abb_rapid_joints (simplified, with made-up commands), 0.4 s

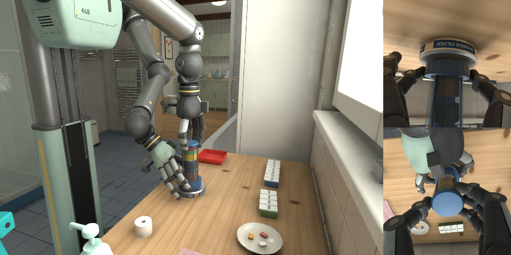R joints 84 18 -113 86 -64 -4 68, 517 -87 159, 0 0 -100, -1 100 0, 45, tips 0 -31 144, 23 20 146, 0 31 147, -23 22 146. L joints 34 -2 -99 64 29 -72 -10, 511 -88 40, 69 12 -71, -18 98 0, 64, tips 0 42 144, 23 -78 145, 0 -40 146, -23 -78 145. Torso joints 901. Base. Camera 773 -702 385, -36 90 -25, 93 38 0
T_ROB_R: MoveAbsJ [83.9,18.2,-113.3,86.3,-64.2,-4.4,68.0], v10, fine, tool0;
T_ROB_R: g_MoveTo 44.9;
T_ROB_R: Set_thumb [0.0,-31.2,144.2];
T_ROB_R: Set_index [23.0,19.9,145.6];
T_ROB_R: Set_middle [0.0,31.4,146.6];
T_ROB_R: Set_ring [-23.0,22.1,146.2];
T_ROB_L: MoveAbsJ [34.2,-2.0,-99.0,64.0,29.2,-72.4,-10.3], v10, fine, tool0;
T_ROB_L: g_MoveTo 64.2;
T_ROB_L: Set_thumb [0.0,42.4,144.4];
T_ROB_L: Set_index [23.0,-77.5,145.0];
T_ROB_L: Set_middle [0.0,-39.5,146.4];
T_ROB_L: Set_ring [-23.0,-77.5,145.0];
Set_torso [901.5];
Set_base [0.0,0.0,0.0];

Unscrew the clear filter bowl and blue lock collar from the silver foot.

T_ROB_R: MoveAbsJ [83.3,17.8,-113.7,85.5,-64.0,-4.5,67.8], v10, fine, tool0;
T_ROB_R: g_MoveTo 29.9;
T_ROB_R: Set_thumb [0.0,-0.4,132.7];
T_ROB_R: Set_index [23.0,5.2,140.8];
T_ROB_R: Set_middle [0.0,9.4,141.6];
T_ROB_R: Set_ring [-23.0,4.9,140.9];
T_ROB_L: MoveAbsJ [33.1,-9.6,-97.4,53.2,32.0,-78.4,-5.6], v150, fine, tool0;
T_ROB_L: g_MoveTo 49.5;
T_ROB_L: Set_thumb [0.0,5.9,134.6];
T_ROB_L: Set_index [23.0,-77.1,145.2];
T_ROB_L: Set_middle [0.0,17.0,120.4];
T_ROB_L: Set_ring [-23.0,-77.1,145.2];
